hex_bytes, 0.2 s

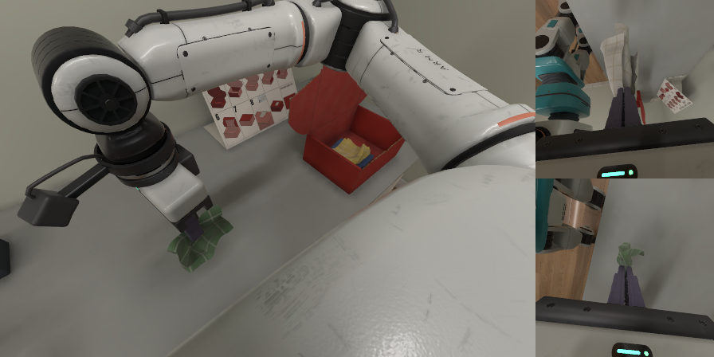R -128 336 168, 1 100 3, -77 -1 64, 3. L -437 211 -37, 55 70 45, -63 0 77, 2. Base. Head -36 50. Camera 581, 0 77 64, 100 0 0

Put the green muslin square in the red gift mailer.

6807D77C08188009C0FFA800800800800800800FF8800800800800800
